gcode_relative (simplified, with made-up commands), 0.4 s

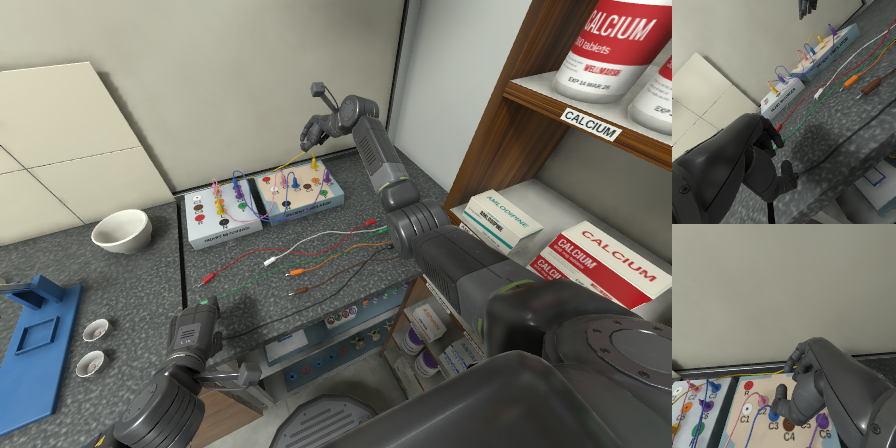R 724 -182 173, 18 66 -73, 97 -26 0, 10, tips 17 29 107, 18 64 108, 7 43 74, -10 40 66, -22 39 59. L 342 124 35, 36 -1 -93, -92 14 -36, 11, tips 18 -29 106, 17 -65 108, 6 -43 74, -9 -40 66, -21 -39 59. Base. Camera 66 -29 571, 62 -25 -74, -37 -93 0

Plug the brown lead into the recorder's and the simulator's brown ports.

T1 G91 G1 X0.0 Y-0.4 Z-0.1 A0.0 B0.0 C0.0 S9.9
T2 G91 G1 X8.3 Y-32.2 Z-1.3 A15.7 B-4.2 C-1.1 S10.9
